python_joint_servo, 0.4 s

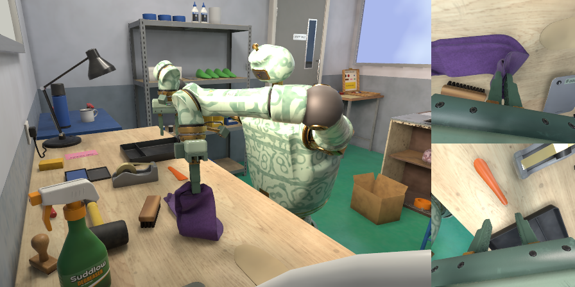R joints 125 39 -83 104 -118 132 -52, 481 -172 1049, 0 0 -100, 95 -32 0, 44. L joints 135 33 -111 91 144 -115 75, 562 219 1008, 5 19 -98, 26 95 19, 6. Torso joints 205. Base. Camera 827 795 1319, -47 -83 -30, -87 49 0
right.servo_j([2.177, 0.687, -1.457, 1.814, -2.065, 2.307, -0.902])
right.gripper.move(0.044)
left.servo_j([2.363, 0.581, -1.940, 1.583, 2.518, -2.002, 1.303])
left.gripper.move(0.006)
torso.move(0.205)
base.move(0.000, 0.000, 0.000)

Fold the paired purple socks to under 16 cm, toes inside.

right.servo_j([2.177, 0.688, -1.456, 1.815, -2.066, 2.306, -0.900])
left.servo_j([2.346, 0.307, -2.103, 1.546, 2.554, -1.941, 1.696])
left.gripper.move(0.007)
